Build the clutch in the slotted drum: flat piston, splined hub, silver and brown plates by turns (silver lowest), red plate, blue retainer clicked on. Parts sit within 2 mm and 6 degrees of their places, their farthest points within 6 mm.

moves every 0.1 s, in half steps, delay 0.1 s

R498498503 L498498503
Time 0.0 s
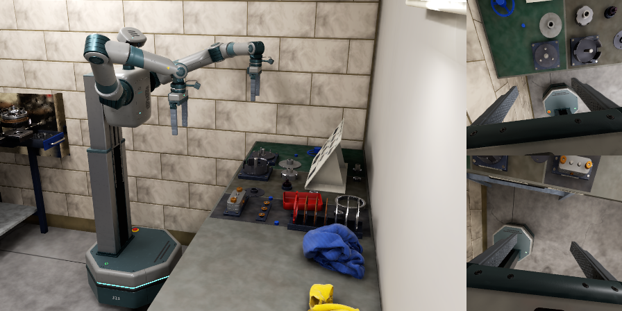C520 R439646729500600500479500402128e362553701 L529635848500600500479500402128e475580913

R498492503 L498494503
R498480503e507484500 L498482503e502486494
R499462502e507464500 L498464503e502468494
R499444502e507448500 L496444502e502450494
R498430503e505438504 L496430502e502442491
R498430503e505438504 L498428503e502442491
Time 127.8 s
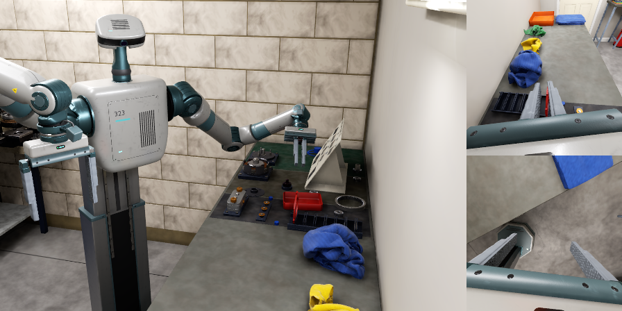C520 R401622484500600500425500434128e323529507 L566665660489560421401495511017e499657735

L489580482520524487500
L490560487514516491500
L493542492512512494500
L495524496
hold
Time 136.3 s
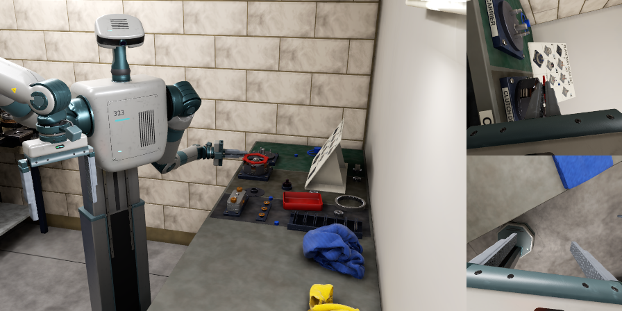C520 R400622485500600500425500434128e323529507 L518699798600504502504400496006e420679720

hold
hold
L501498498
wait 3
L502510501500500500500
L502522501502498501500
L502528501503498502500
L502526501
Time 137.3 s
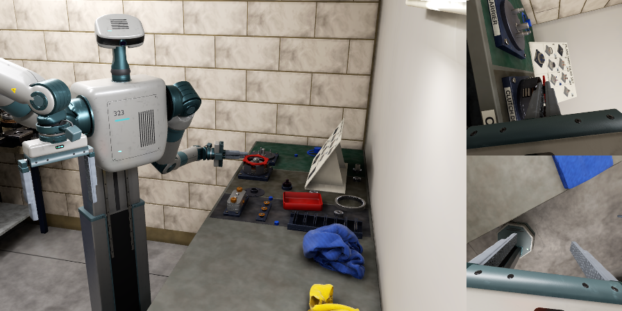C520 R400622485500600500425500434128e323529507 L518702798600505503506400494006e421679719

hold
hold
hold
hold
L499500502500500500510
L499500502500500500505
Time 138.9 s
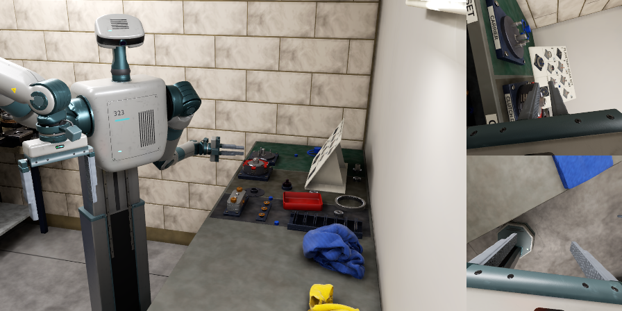C520 R400622485500600500425500434128e323529507 L514691804600507503508401491029e415674724

L597448445538502516507
L620480431544504518500
L628496424547504518507
L631502424547504518500
L629504422547504518507
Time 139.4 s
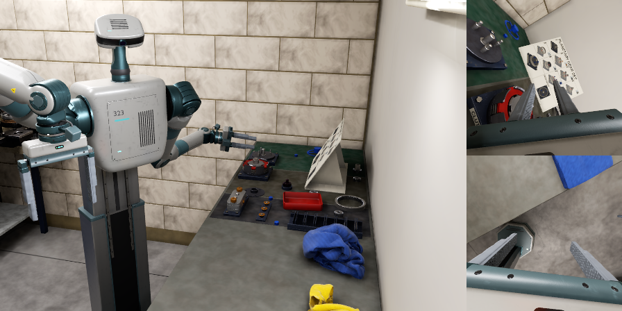C520 R400622484500600500425500434128e323529507 L533683792598518504519408466043e416674723

L628504424545504520500
L628504424545504520506
L623502428544502518500
L615502432542504517504
L599500442536502515500
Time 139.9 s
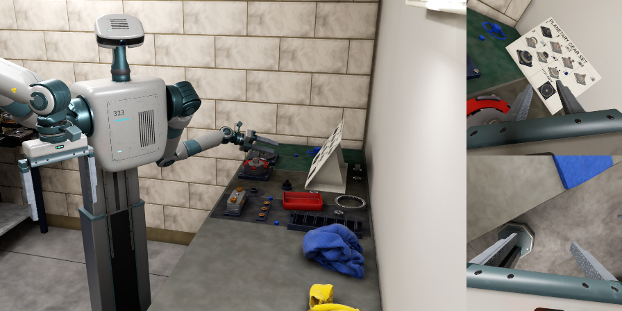C520 R400622484500600500425500434128e323529507 L559684777595529510529426439060e424674728

L581500453530502513500
L561500466523502510500
L541500479517500508500
L522500487
hold
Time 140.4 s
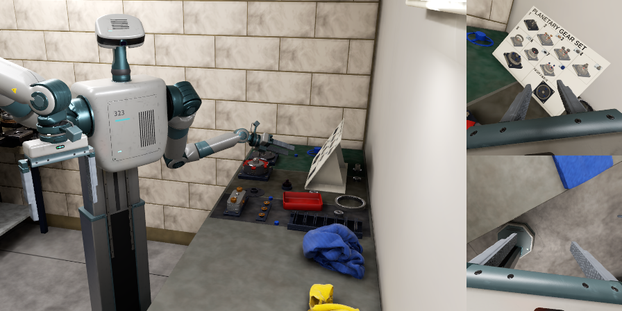C520 R401622484500600500425500434128e323529507 L573685769593534514533441426060e433677727

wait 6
L499500502
hold
hold
L499500502 B499500500
B495502498
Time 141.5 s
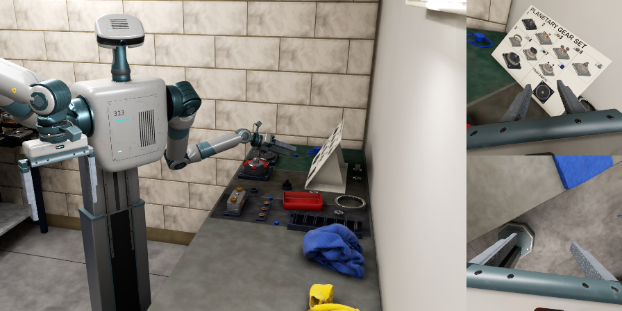C520 R400622484500600500425500434128e323529507 L574685768593534515533442426060e434677727

B490504496
B484507494
B479509493
B473511491
B469513489
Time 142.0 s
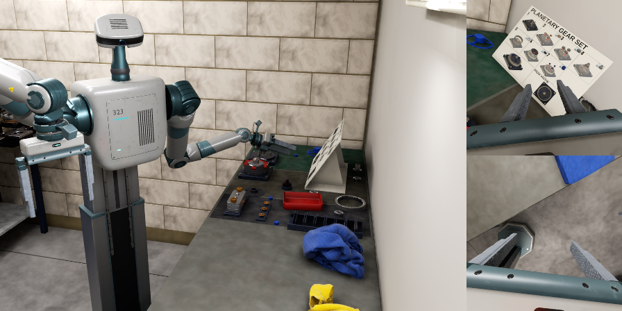C520 R395622492500600500424500436128e317529518 L573685772593534513532442425060e433677736

B464515487
B459518486
B455519484
B451521483
B447523481
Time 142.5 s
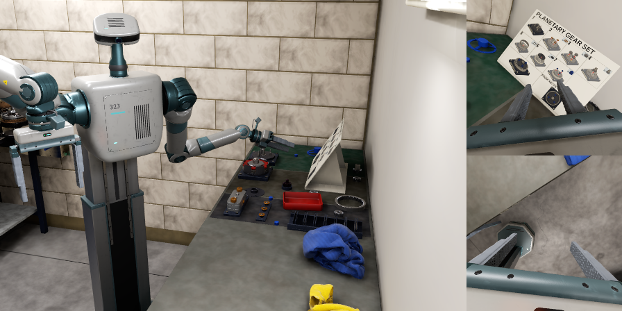C520 R381622514500600500420500440128e303529545 L574685784594534508528442424060e431677756

B443525480
B441526479
B438527478
B436528477
B434528477
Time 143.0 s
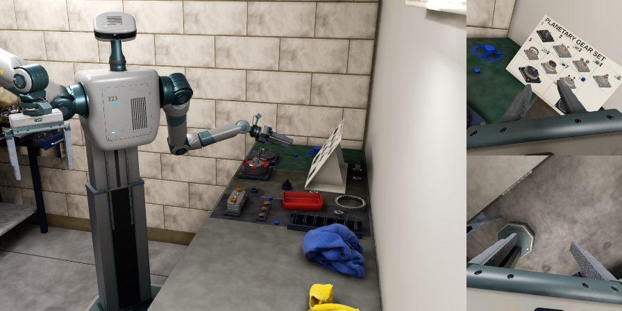C520 R362622547500600500416500446128e287529586 L575685803594534501522442422060e431677786

B432529476
B431530475
B430531475
B430531475
B430531475
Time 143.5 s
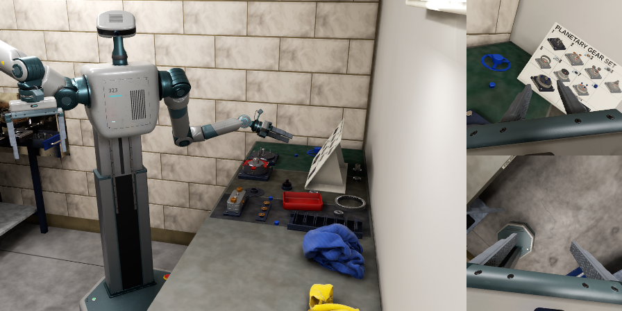C520 R343622589500600500411500454128e272529634 L578685824594534493515442420060e433677820

B430530475
B431530476
B433529476
B435529477
B437527478
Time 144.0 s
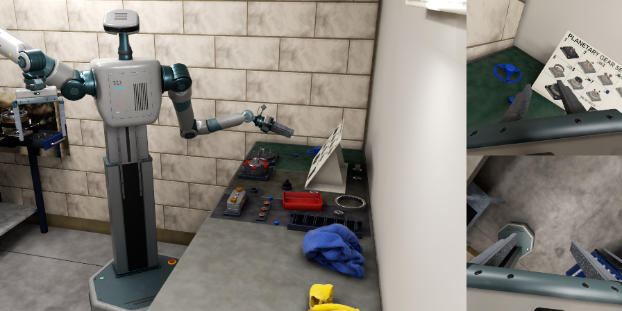C520 R328622632500600500408500462128e261529683 L583685845593534484508442419060e439677854

B439526479
B442525479
B445524480
B449522482
B453520484
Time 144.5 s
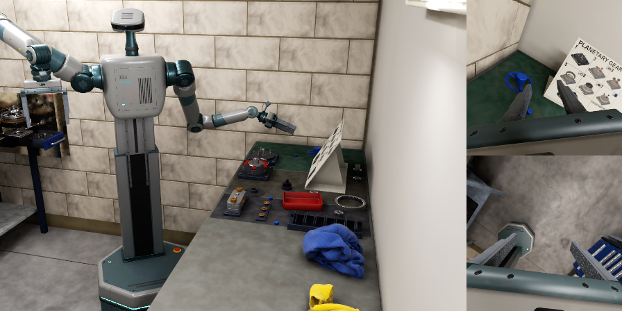C520 R319622669500600500405500469128e256529724 L589685863591534477502442419060e445677882

B458518485
B462516486
B467514488
B471512490
B476510492
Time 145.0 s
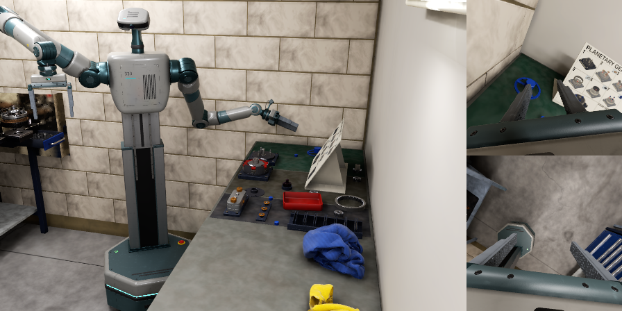C520 R314622695500600500404500474128e254529750 L594685874590534473498442419060e451677899

B482508494
B488505496
B493503497
hold
hold
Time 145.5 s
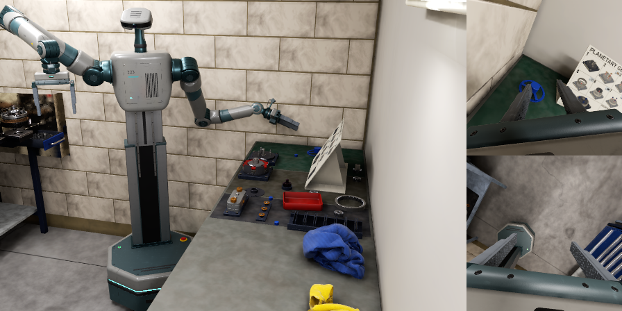C520 R313622704500600500403500475128e254529759 L596685878589534471496442419060e453677904

hold
hold
hold
hold
L508502499504500508500
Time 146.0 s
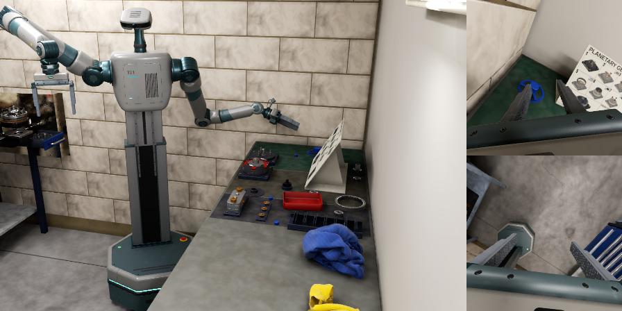C520 R313622703500600500403500475128e254529758 L596685877589534471496442419060e453677904

L518502496507500518500
L533504493513500530500
L542508491515500539500
L547508491519500545500
L548508489519502547500
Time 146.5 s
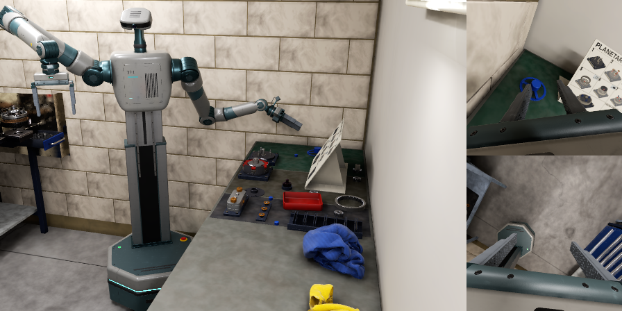C520 R313622703500600500403500475128e254529758 L601686876583550473505447415060e466672907

L547506491521502549500
L547504491521502549500
L546504490521500549500
L546504490521500549500
L546502490521500549500
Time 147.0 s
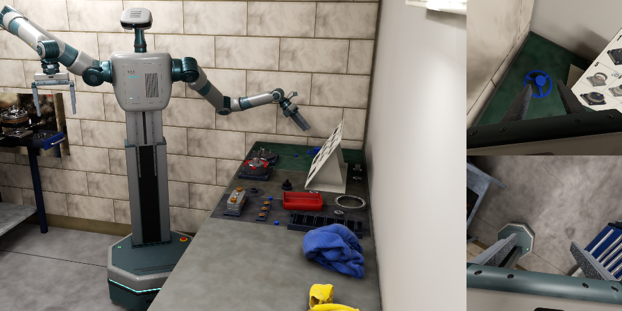C520 R313622703500600500403500475128e254529758 L611688874562577482518463409060e493655908

L546500490521500549500
L543500490519502547500
L543500490520502546500
L540508490520502546500
L537518491520500543500
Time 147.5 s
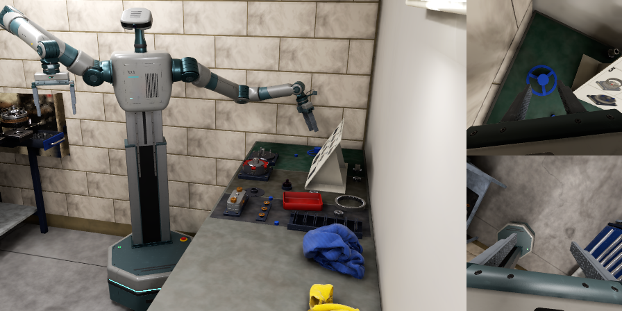C520 R313622703500600500403500475128e254529758 L620689871533594493526484405060e519635896

L530544493517500538500
L522572497514500528500
L513584502509500517500
L505582506
L501564506
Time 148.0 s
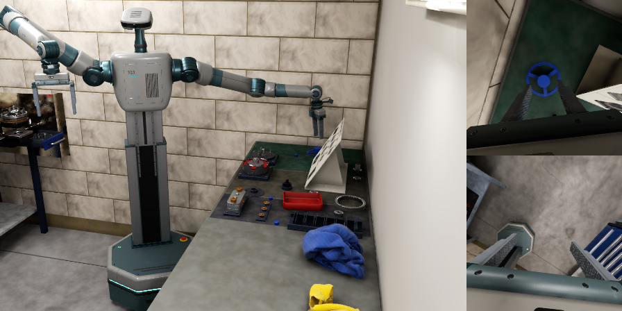C520 R313622703500600500403500475128e254529759 L626701869511599503527499404060e534626876

L499548504
L499528502
hold
hold
hold
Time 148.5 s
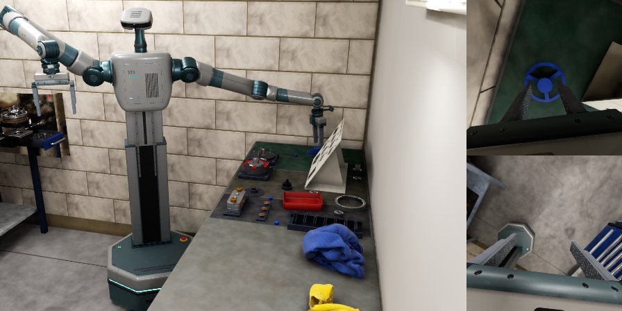C520 R313622703500600500403500475128e254529759 L626709870511599503527500404060e535629872

hold
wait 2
L496496502
hold
L494494501
hold
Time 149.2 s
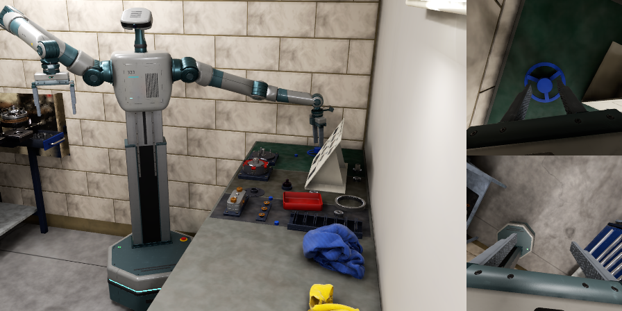C520 R313622703500600500403500475128e254529759 L626709870511599503527500404060e534629873

hold
hold
hold
L497516500
L497532500
L497546500
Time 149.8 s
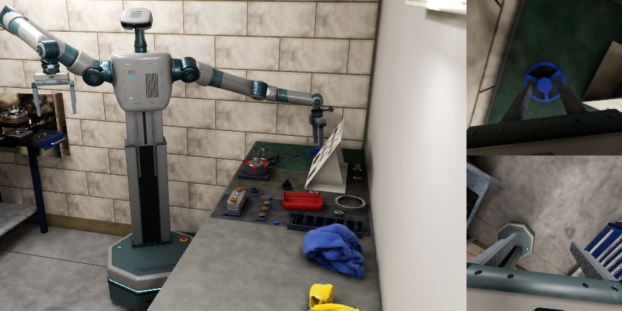C520 R313622703500600500403500475128e254529759 L626711870511599503527500404060e534629872

L496546502
L496540502
L496528502
L497516500
hold
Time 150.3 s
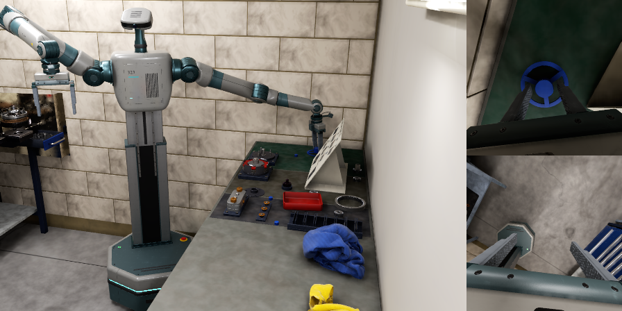C520 R313622703500600500403500475128e254529759 L625719870511599503527500404060e535632867

hold
hold
hold
L498496503500500500460
L498496503500500500460
L496496502500500500460
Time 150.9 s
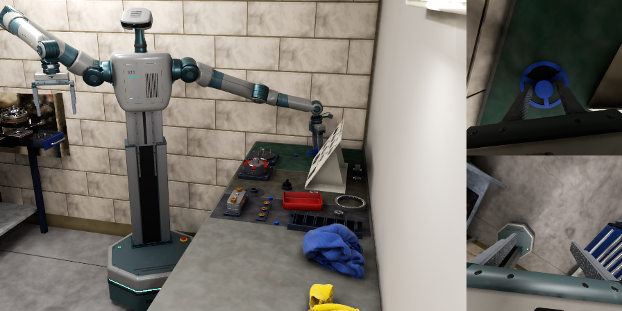C520 R313622703500600500403500475128e254529759 L625719870511599503527500404041e535632866

L497496500500500500490
L497496500500498500490
L497496500500498500490
hold
hold
hold
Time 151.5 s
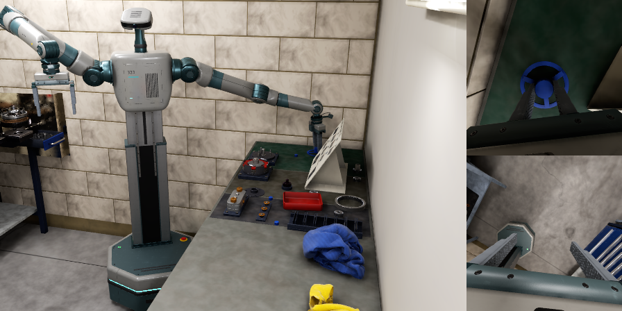C520 R313622703500600500403500475128e254529759 L625719870511599503528500404041e535632866

hold
L499470502
L497440500
L494400501
L490372497500502500500
L473362482499510502500
L454368465497520500500
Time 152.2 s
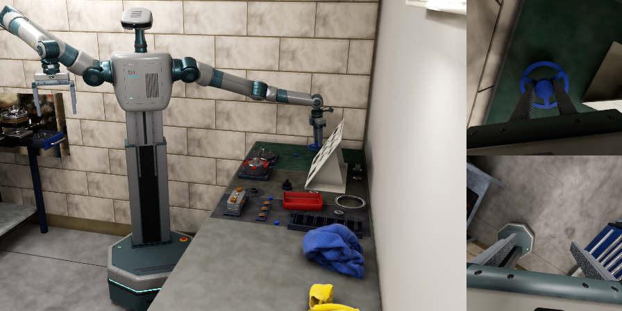C520 R313622703500600500403500475128e253529759 L625704869511599503528500404041e533627877

L426400442497532500500
L405432423497540500500
L388460410497548500500
L381478402496552502500
L378488400496554502500
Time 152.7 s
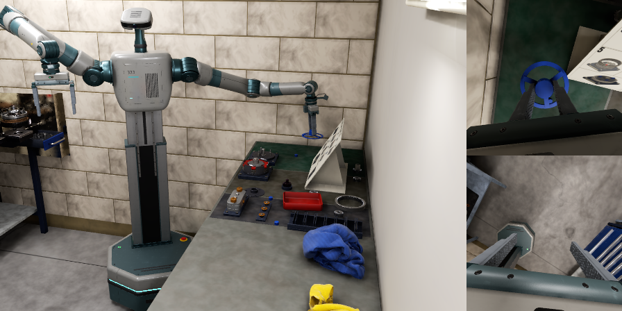C520 R313622703500600500403500476128e254529759 L610688856512599500505499400041e524632892

L379492398496554502500e467528530
L380492396496554502500e473522522
L382492395498554503500e482514514
L380492396499554502500e488514506
L382492395499554502500e496508499
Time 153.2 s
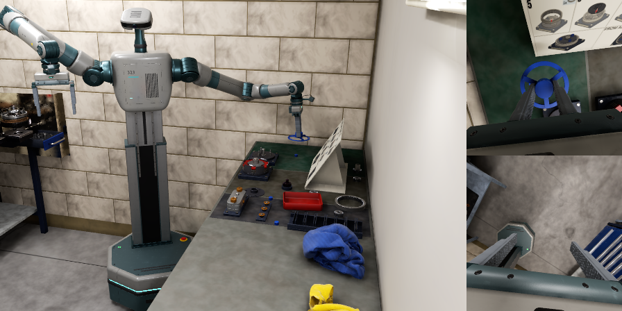C520 R313622703500600500403500475128e254529758 L587686836511599495469498405041e518636897

L382494395499554502500e502504494
L382492395499554502500e510496490
L383492396499554502500
L383492396500556500500
L384492394500556500500
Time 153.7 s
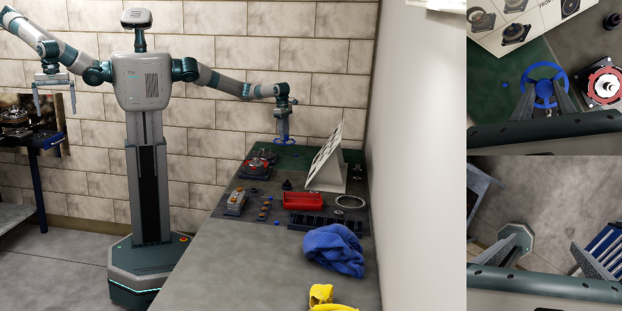C520 R313622703500600500403500475128e254529759 L565685816509599492437499422041e520635895

L384492394500554500500
L386492396499554502500
L386492396499554502500
L391500402500552503500
L399510411500548500500
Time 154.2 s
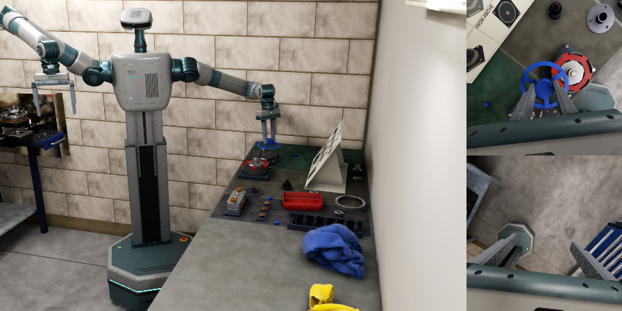C520 R313622703500600500403500475128e254529759 L543683796506599490413501450041e529630885

L421530432499536502500
L445546453499526502500
L468550473
L485542486
L494526495
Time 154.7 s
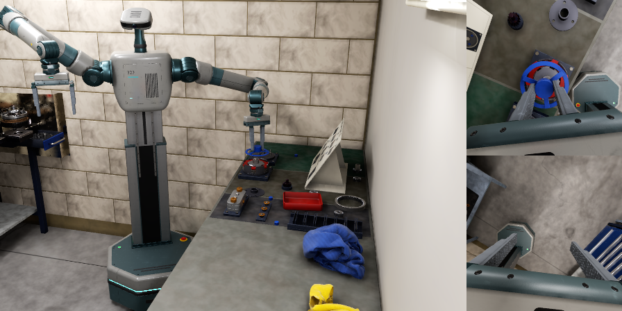C520 R313622703500600500403500475128e254529759 L530690785504599490405500469041e534625877

hold
hold
hold
hold
L498508503500502500500
L496518505
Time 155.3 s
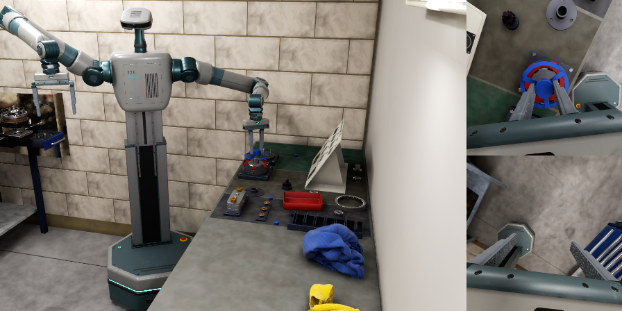C520 R313622703500600500403500475128e254529759 L529693784503599489405500470041e534625876

L496526505
L498528503
L499534502
L499538502
L499542502
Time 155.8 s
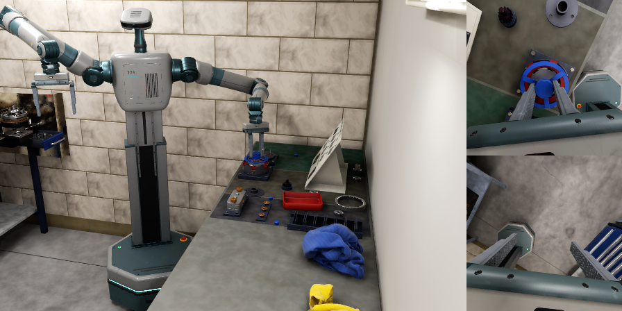C520 R313622703500600500403500475128e254529759 L529699785503599489405500470041e534626876

L499542502
L499540502
L499538502
L500546503
L500552503
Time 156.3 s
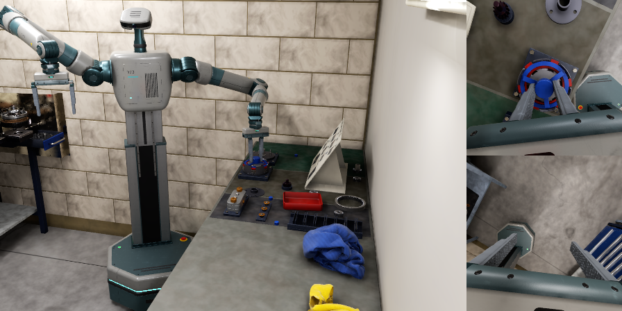C520 R312622704500600500403500475128e254529758 L529704785504599489404500471042e534627876

L499546504
hold
hold
hold
L499534504
L499522504
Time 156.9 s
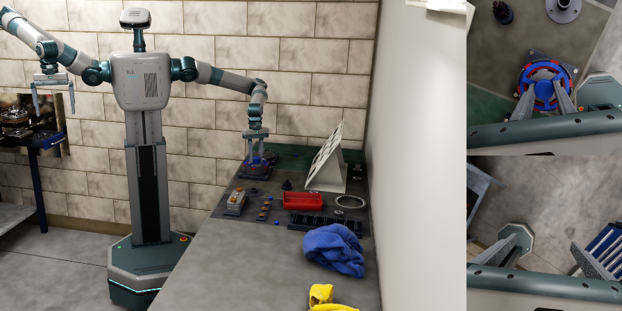C520 R312622704500600500403500475128e254529758 L529705784504599488404500471041e534627876

L499508504
L499496504
L498494503
hold
hold
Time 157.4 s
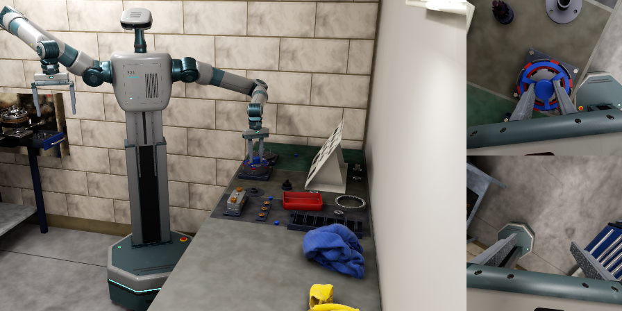C520 R313622703500600500403500476128e254529759 L529705784504599488404500471041e533628877

hold
hold
hold
L499494502502500501521
hold
hold
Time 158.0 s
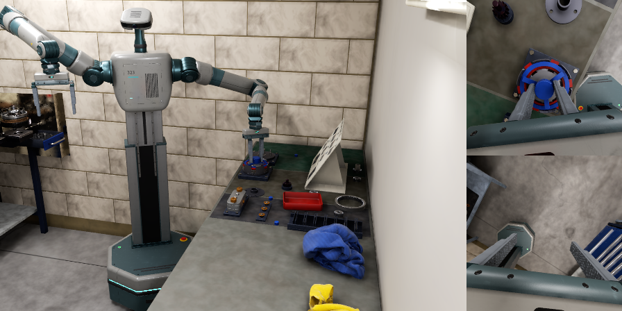C520 R313622703500600500403500475128e254529759 L529704784503599489404500471062e533627876

hold
L499486502
L498460503
L498426503
L498394503
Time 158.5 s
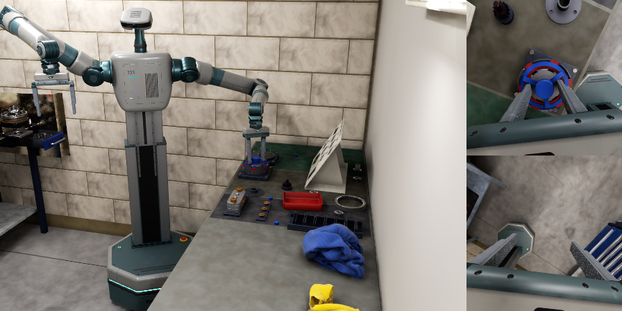C520 R313622703500600500403500475128e254529759 L529701784503599489404500471062e533626877

L498374503
L499370502
L499380502
L499396502
L498418503
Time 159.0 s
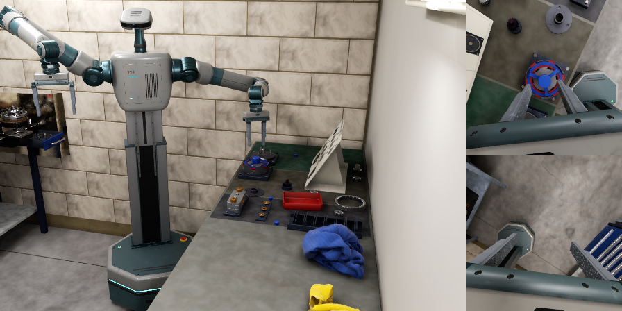C520 R313622703500600500403500475128e254529759 L529678785503599489404500470062e535623876

L498440503
L499460504
L499478502
hold
hold
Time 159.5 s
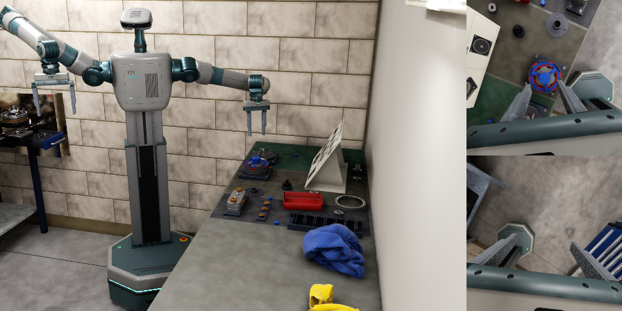C520 R313622703500600500403500475128e254529759 L529668785503599489404500471062e536622874

hold
hold
hold
hold
hold
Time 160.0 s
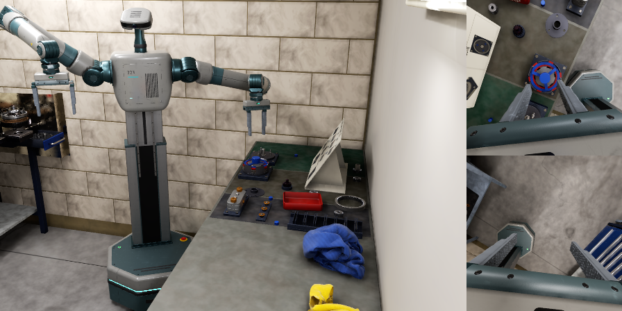C520 R313622703500600500403500475128e254529759 L529668785503599489404500471062e536621874

hold
hold
hold
hold
hold
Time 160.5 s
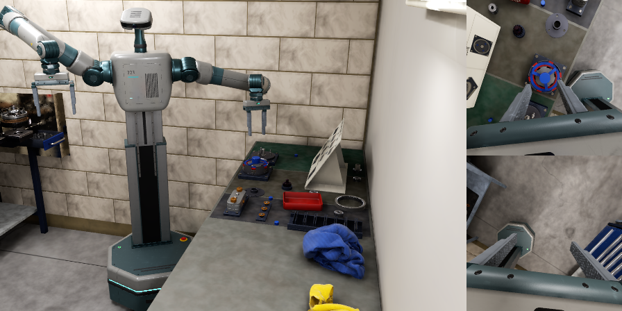C520 R313622703500600500403500475128e254529759 L529668785503599489404500471062e536621874

done
